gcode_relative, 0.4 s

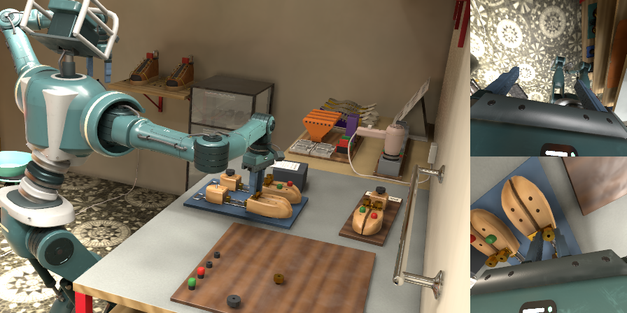R 413 -434 92, -1 0 -100, -99 -17 1, 23. L 301 288 316, 0 0 -100, 0 -100 0, 110. Base. Camera -756 -1481 728, 68 66 -32, 72 -69 7

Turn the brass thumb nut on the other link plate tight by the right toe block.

T1 G91 G1 X0.0 Y-0.2 Z-0.3 A-0.9 B-0.1 C-46.1 S18.7
